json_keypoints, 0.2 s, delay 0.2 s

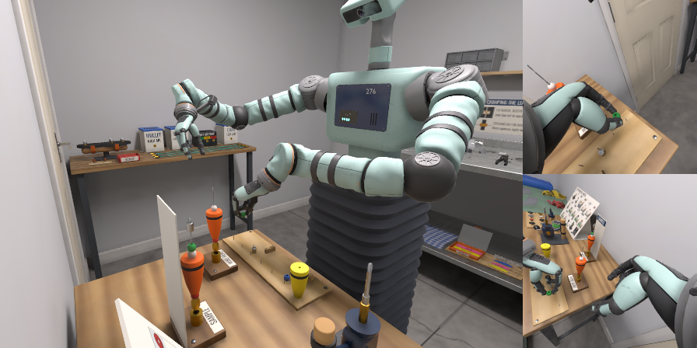R 538 -179 248, -24 35 -91, 82 57 0, 32, tips 13 9 105, 13 70 106, 5 36 62. L 460 -61 95, -10 -35 -93, -96 26 0, 4, tips 13 -27 105, 14 -49 106, 6 -37 57. Base. Camera 812 530 407, -55 -79 -28, -82 57 1
{"right": {"points": [566.4, -220.1, 357.2, 516.3, -193.4, 248.3, 558.9, -163.7, 248.4], "thumb": [12.8, 8.5, 104.6], "index": [12.9, 69.5, 105.7], "middle": [5.2, 36.5, 62.2]}, "left": {"points": [471.3, -18.5, 207.2, 448.3, -57.6, 95.5, 471.1, -63.8, 95.5], "thumb": [13.3, -27.0, 104.5], "index": [13.5, -49.1, 105.6], "middle": [5.6, -37.1, 56.5]}, "base": [0.0, 0.0, 0.000]}

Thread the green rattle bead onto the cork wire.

{"right": {"points": [566.3, -220.2, 357.1, 516.1, -193.5, 248.3, 558.8, -163.8, 248.3], "thumb": [12.9, 7.9, 104.6], "middle": [5.2, 36.6, 62.0]}, "left": {"points": [520.5, 6.4, 285.6, 499.1, -33.1, 173.9, 518.4, -38.3, 173.9], "thumb": [13.2, -31.9, 103.4], "index": [14.2, -44.3, 104.2], "middle": [5.5, -37.1, 57.1]}, "base": [0.1, -0.2, 0.000]}
